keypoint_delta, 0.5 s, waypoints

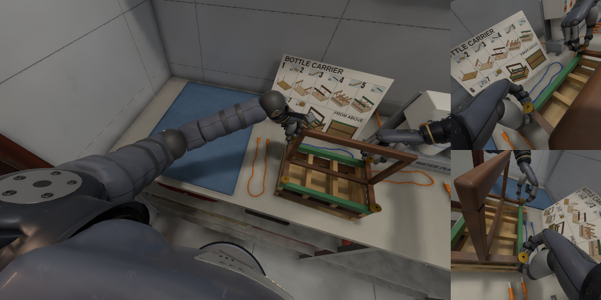R 503 506 319, -18 96 -20, -76 0 65, 20, tips 15 29 125, 24 65 127, 7 64 126, -10 40 66, -21 39 60. L 250 505 408, 19 96 -19, -70 0 -72, 21, tips 15 -29 124, 24 -65 125, 7 -65 126, -9 -41 66, -21 -39 59. Base. Head 25 55. Camera 643, 0 82 57, 100 0 0

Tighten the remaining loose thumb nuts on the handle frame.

R508502490466499523505499511t501510498i499491498m499495498r500500497l501500497 L510501507488501506475501469t500493498i499504499m500504498r499500497l501500497 B500500500 E501499
